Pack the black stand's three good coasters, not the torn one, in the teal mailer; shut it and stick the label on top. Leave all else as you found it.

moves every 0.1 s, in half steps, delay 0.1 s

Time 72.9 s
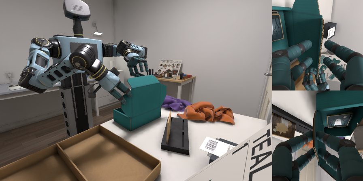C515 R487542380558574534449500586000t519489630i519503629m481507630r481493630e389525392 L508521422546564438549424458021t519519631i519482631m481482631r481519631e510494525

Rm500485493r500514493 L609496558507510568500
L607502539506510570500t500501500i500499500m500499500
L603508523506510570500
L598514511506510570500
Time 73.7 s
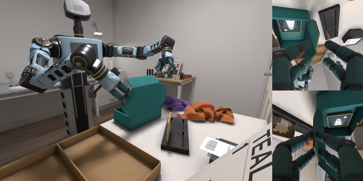C515 R487542381558574534449501586000t519489630i519503629m481507630r481493630e389525392 L540526432480580443581481445023t519520631i519480631m481480631r481519631e510495530

L495578470504506538500i500501500r500500501
L474572469r500499500
L467556473503500506500t500496499i500506498m500506498r500494498
L472542481t500500501i500501500m500501500r500498500
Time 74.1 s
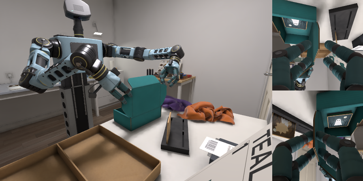C515 R487542380558574534449500586000t519489630i519503629m481507630r481493630e389525392 L540538427461574445581500442022t519520631i519481631m481481631r481519631e505497511

L481524490t500497499i500506498m500505498r500494498
Lt500498501i500500501m500501501r500500501
L492504501t500497499i500503499m500503499r500497499
L494500505t500497500i500501501m500502501r500499501
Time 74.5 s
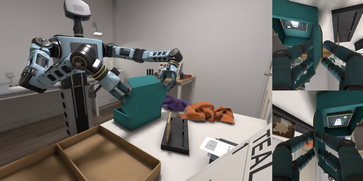C515 R487542381558574534449500586000t519489630i519503629m481507630r481493630e389525392 L537542425461574445581500442015t519517631i519485630m481485630r481515630e505500510

Li500503500m500502500r500497500
L494498505t500495499i500507498m500507498r500493498
L492498505t500493497i500512495m500511495r500488495
L492498505t500495498i500508497m500508497r500492497
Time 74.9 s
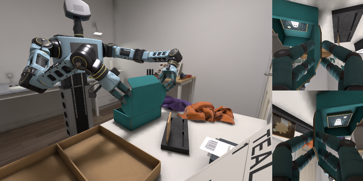C515 R487542381558574534449500586000t519489630i519503629m481507630r481493630e389525392 L537542425461574445582500442008t519514630i519489630m481489629r481511630e505500511

Lt500495498i500508497m500508497r500492497
L495498507i500505498m500508497r500493497
Lt500493498i500507497m500510496r500491496
L494498505m500510496
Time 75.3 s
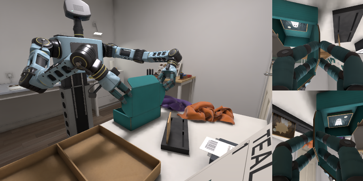C515 R487542381558574534449500586000t519489630i519503629m481507630r481493630e389525392 L537542425461574445582500442000t519511629i519495627m481492628r481507628e505501512

Lt500494498
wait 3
Lm500510495
R496498500 L494498501
hold
hold
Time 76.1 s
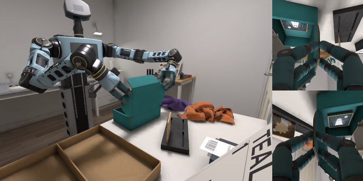C515 R487542380558574534449500586000t519489630i519503629m481507630r481493630e389525392 L536542426461574445582500442000t519510629i519496627m481492629r481507628e505501513

L494498503
hold
hold
hold
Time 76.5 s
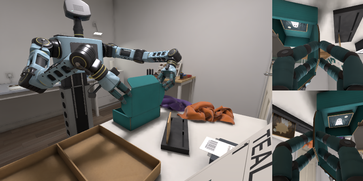C515 R487542380558574534449500586000t519489630i519503629m481507630r481493630e389525392 L536542425461574445582500442000t519510629i519496627m481492628r481507628e506501513

R497498506500508500500 L494498505500492500500
R495498509500518498500 L490498505498482500500e513506541
R492500515500530498500 L485498510498470498500
R490500519498540498500 L481498512498460498500
R491500525498546498500 L477498513496454498500
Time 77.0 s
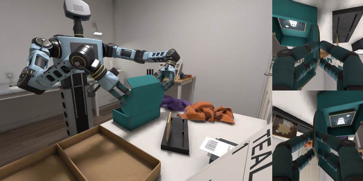C515 R487542381560574529456501590000t519489630i519503629m481507630r481493630e386527392 L536542426466574442586499449000t519510629i519496627m481492628r481507628e507502519

R491500525498550496500 L475500513496450500500
R493500527499550494500 L473500509494450501500
R495500527497550494500t500509496i500490495 L473500507494450499500
R495502527497550492500 L473500507492450499500
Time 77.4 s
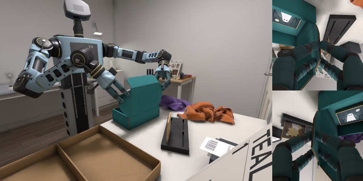C515 R485542384567574511481503598000t519488630i519503629m481507630r481493631e379532394 L533542428484574435597498474000t519510629i519496627m481492628r481507628e509503533

R497502528497550492500 L472502505492450499500
R497502528497550490500 L472502505490452499500
R499504528497550490500 L472504503490452497500
R501504528497550488500 L472504501488452497500
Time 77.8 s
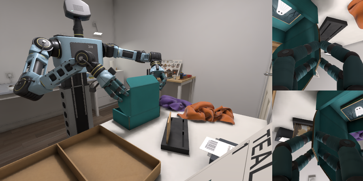C515 R484542387569571490509505599000t519489630i519503629m481506630r481492631e377536397 L530543429505572430600496502000t519510629i519496627m481492628r481507629e509503542

R501504528497550488500 L472504501488452497500
R501506528496550486500 L472504501486452498500
R501506528496550486500 L474504499485450496500
R501508530494550485500 L474506499483450496500
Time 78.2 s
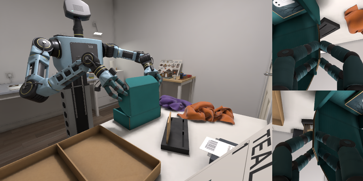C515 R484543391568567469537505593000t519489630i519503629m481506630r481492631e378541403 L526543430525567430596495529000t519510629i519496627m481493628r481508629e508504544

R501510530494548483500 L476506499481452494500
R503510530494548481500 L476506499479452494500
R503512528494546479500 L476506499479452494500t500495498m500508497r500489495e489540469
R499516528491544477500 L476510501475456491500
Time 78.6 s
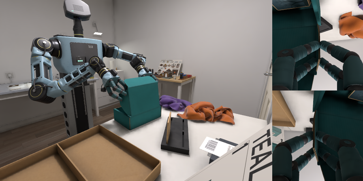C515 R484544394562560450561503579000t519489630i519503629m481506630r481492631e382545410 L522545430544560434584497554000t519510629i519496627m481493628r481508629e507511542

R495520529487538473500 L474514505472460487500
R489528529479528470500 L473522513468472479500
R483534530470516467500 L474526519465482474500
R481540528466506466500i500491496m500487493r500517492 L476532523462492468500
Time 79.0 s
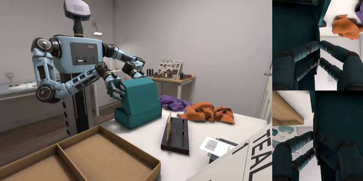C515 R483546398557548433577498564000t518489630i519503629m481506630r481492631e383548417 L519547431562548438570502571000t519510629i519496627m481493629r481508629e504518539

R479544526464502468500 L476534523462496466500
R482540522469498471500 L478532519466500469500
R488534517476498479500 L481526514475500477500
R493524513484498486500 L489516509484502484500
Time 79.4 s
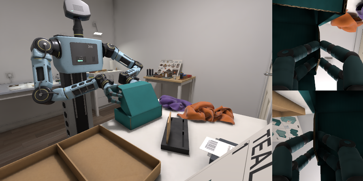C515 R480551402561523424579495561000t518489629i519503629m481506630r481492631e375551420 L515552434570523433568505573000t519510629i519496627m481493629r481507629e499526543

R497516506 L494508505493502491500r500490495
L498502502t500496499m500507496r500491496
Rt500508497i500490495r500516492 L498500502502504496500t500498499i500504498m500505497r500494497
R500506502 Lt500499499i500501499m500502499r500498499
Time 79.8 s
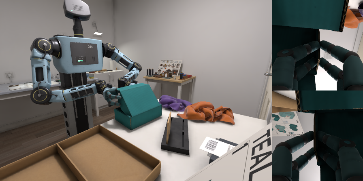C515 R479553403562514423578494562000t518489629i519503629m481506630r481492631e373552420 L514554435571514431569505572000t519510629i519496627m481493629r481508629e497528544

L500498502504504498500t500501500i500499500m500499500r500501500
L500498502504504498500t500502500i500497500m500497500r500502500
L498498504t500501500i500499500m500499500r500500499
L489496511t500501499i500498500m500498500r500501499
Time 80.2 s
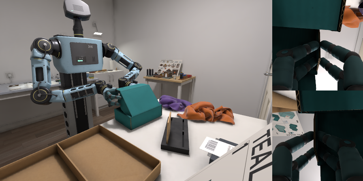C515 R479553404563513423578494562000t518489630i519503629m481506630r481492631e373552420 L514554435570514430571503571001t519512629i519495628m481492629r481510629e498527545

L476494523t500501499i500498500m500498500r500501499
L460492539t500501500r500501500e501494526
L447488552502502498500t500502500i500497500m500497500r500502500e500492534
L444480556509504489500t500502500r500501500e500486536
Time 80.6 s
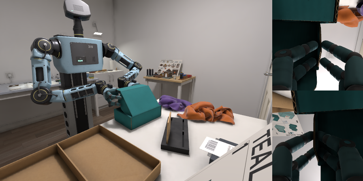C515 R479553404563514423578494563000t518489630i519503629m481506630r481493630e373552420 L512553439569514429571503570006t519514629i519492628m481490629r481512629e498527548

L449472552520506480500t500503501i500493502m500494502r500505501
L464460534533508466500t500504502i500491503m500493502r500506502
L476452519545512455500t500505502i500490503m500492502r500507502
L487446507553514448500i500492502m500494501r500506501
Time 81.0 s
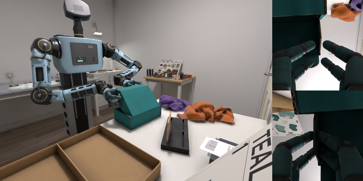C515 R479553404563513423578494563000t518489630i519503629m481507630r481493630e373552420 L503549447568515428573490567014t519517630i519487629m481485630r481516630e498524553

L490444503558516443500t500504500i500493501m500494501r500505500
L490444501558516443500m500495501r500504500
L490444499558518443500t500504500i500495500m500495500r500505500e523458489
L487444489561520447500
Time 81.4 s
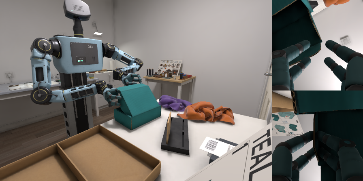C515 R479553404563513423578494563000t518489630i519503629m481507630r481493630e373552420 L501540448566517427569449551027t519522631i519479631m481478631r481522631e501519554

L483446476565522453500t500505500i500495500m500495500r500505500
L475450454568524462500
L469454435573526472500t500505500i500495500m500495500r500505500
L463456422576526478500
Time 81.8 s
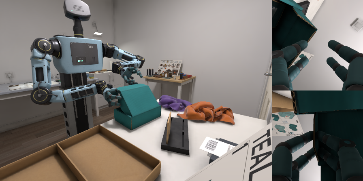C515 R479553404563513423578494563000t518489630i519503629m481507630r481493630e373552420 L499532444564526427555419520036t519527631i519474631m481473631r481527631e505512548

L463458416577528484500t500504500i500495500m500496500r500504500
L460466414578528495500m500497500r500503500
L462476414577526508500t500503500i500497500m500497500r500503500
L463490420575520524500
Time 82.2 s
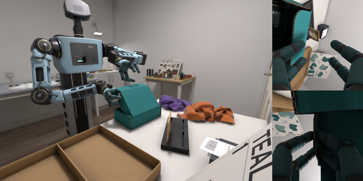C515 R479553404563513423578494563000t518489630i519503629m481507630r481493630e373552420 L494526431557549434546415476045t519531631i519469631m481469631r481531631e508504528

L467504423570514537500
Ri499489494 L470518431566508547500i500499500
L475530438560504552500
L481542456547502547500
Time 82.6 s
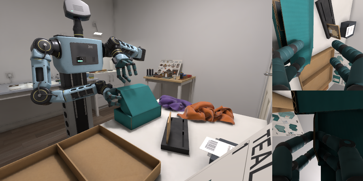C515 R479553404563514423578494563000t518489630i519503629m481507630r481493630e373552420 L489527419541580457555440441049t519533631i519468631m481467631r481532631e504497507

L489548473534502536500
L497546488523500524500
L500538496514500515500
L500524500
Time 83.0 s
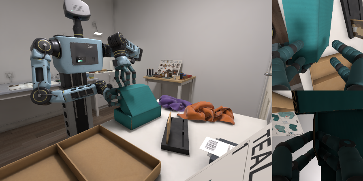C515 R479553404563514423578494563000t518489630i519503629m481507630r481493630e373552420 L486535413521595478564469430049t519533631i519467631m481467631r481532631e498497497

L500514500502500504500
Lm500499500
hold
hold
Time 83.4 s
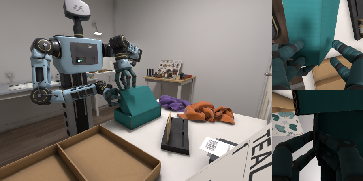C515 R479553404563513423578495563000t518489630i519503629m481507630r481493630e373552420 L486537413517597481565474429049t519533631i519467631m481468631r481532631e497498496

Ri499488494m499485493r499516492
R500502498500498502500t500507497i499491495m499488494r499513494 Li500499501m500499501
Rt500502499i500497498m500496498r500504498 Lm500498501
R498500496500496504500t500499500i500501500m500501500r500499500
R498500496498496504500t500497500i500503500m500503500r500497500
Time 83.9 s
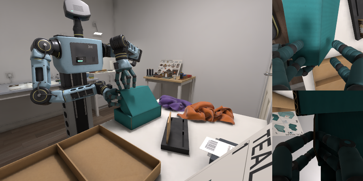C515 R479554404563513424577495563000t518489630i519504629m481507630r481493630e373552420 L486538413517597481565475429049t519533631i519467631m481467631r481532631e497498496

R498500498498496504500t500499500i500500499m500501500r500499500
Rt500497500i500502500m500502500r500498500
R496498502498498502500i500503500m500503500r500497500
R487496511t500499500m500504500
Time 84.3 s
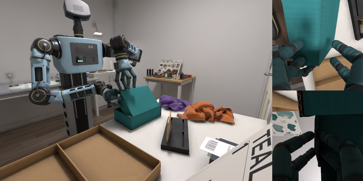C515 R479554403564514425576498565004t518487630i519506630m481510631r481491631e372551419 L486538412517597481566475429050t519533631i519467631m481467631r481532631e497498496

R476494521500498500500t500499500i500508500m500508500r500493500e485498496
R457490531504498502500t500498501i500508501m500508500
R436486525510496503500i500508501m500508500
R418488485523494510500t500498501m500506500r500497500 Li500501499
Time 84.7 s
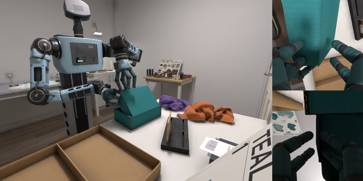C515 R476553406565514426575498566012t518485630i519513630m481516631r481485631e369551418 L486538412517597481566475429050t519533631i519467631m481467631r481532631e497498496

R411488441536490514500 Lm500500499
R432492409549488521500t500499500
R465494401557484524500m500499500
R504496407563482527500t500499500m500497500 Li500499500
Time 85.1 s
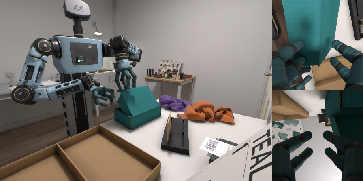C515 R463553399567532433573492568018t518483631i519517631m481522631r481482631e355547411 L486538413517597481566474429049t519533631i519468631m481467631r481532631e497498496

R533498416565482527500
R550500422567482527500
R558502423568482529500 Lm500500501
R564504425568482529500 Li500500501
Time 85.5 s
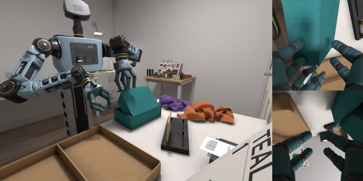C515 R466554385565562455568479570019t518482631i519517631m481519631r481482631e357539399 L486538412517597481565474429049t519533631i519467631m481467630r481532631e497498496

R571508430567482527500
R582516443563482523500
R590528460557484520500
R599540485544486517500
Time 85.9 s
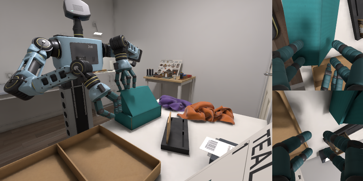C515 R477557373556582488566464566019t518482631i519517631m481519631r481482631e374532393 L486538412517597481565474429049t519533631i519467631m481467631r481532631e497498496

R599550507534490512500
R583550527519494510500
R565544539511496505500 Li500500499
R545536545
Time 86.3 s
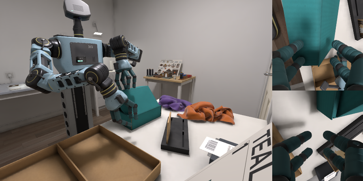C515 R493564372549586511565455561019t518482631i519517631m481519631r481482631e395525396 L486538412517597481566474429049t519533631i519467631m481467631r481532631e497498496

R531532547500500502500 Lm500501500
R523526542
R516520532
R510512521 L500506502
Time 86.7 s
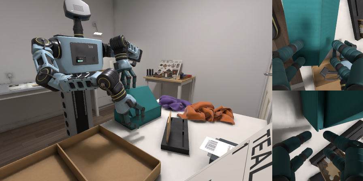C515 R499569379548587513565455560019t518482631i519517631m481519631r481482631e402525400 L486538413517597481565474429049t519533631i519467631m481467631r481532631e497498496

L500512502
L500524500502500500500
L502532500
L502538500502500502500i500500501m500499500
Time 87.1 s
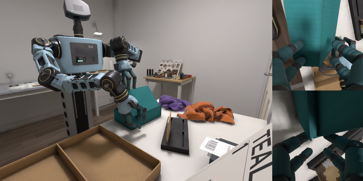C515 R501571381548587513566455560019t518482631i519517631m481519631r481482631e403526401 L487539412517597481566474429049t519533631i519467630m481468631r481532631e497499496

L502542500
L502542500
R498498502 L502542500m500499500
L502542500
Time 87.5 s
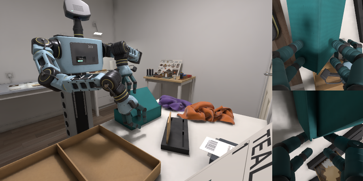C515 R501571381548587513566455560019t518482631i519517631m481519631r481482631e403526401 L487546412516597482566476429050t519533631i519467631m481467631r481532631e496502496

L502542500
L500544500i500501500
Ri500501500 L498544502498500496500m500501500
L496542504491500491500i500503499m500502500
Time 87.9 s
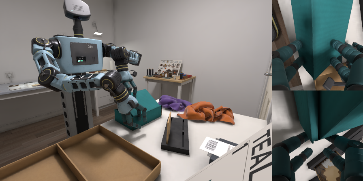C515 R501571381548587513566455560019t518482631i519518631m481519631r481482631e403526401 L487552412516597482566476429051t519533631i519465631m481465631r481532631e496505496

L493540509485500488500
Ri500501500 L491534511482500486500m500503500
Ri500500501 L491526511484500486500i500504500m500504500
L493516509489500489500i500504500
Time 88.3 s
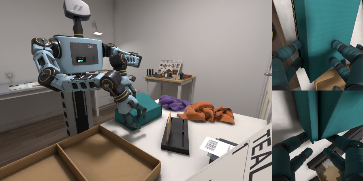C515 R501571381548587513566455560020t518482631i519518631m481519631r481482631e403526401 L486559413521595477564469430051t519533631i519465631m481465631r481533631e496508499

L496508504493500495500i500504500m500504500
Rt501500500 Lt499500500i500504500m500504500
hold
Lt499499500i500504500
